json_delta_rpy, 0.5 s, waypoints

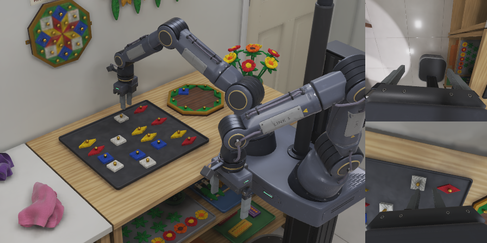R 227 -748 73, 2 -5 -100, -93 -37 0, 31. L 423 140 280, 0 0 -100, 0 -100 0, 110. Base. Camera 1110 868 1189, -49 -67 -55, -81 59 0

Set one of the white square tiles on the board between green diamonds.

{"right": {"position": {"x": 28.4, "y": -1.2, "z": -39.9}, "rotation": {"roll": 0.0, "pitch": -0.2, "yaw": 2.4}}, "left": {"position": {"x": -0.1, "y": 0.0, "z": -0.1}, "rotation": {"roll": -0.1, "pitch": 0.0, "yaw": 0.0}}}
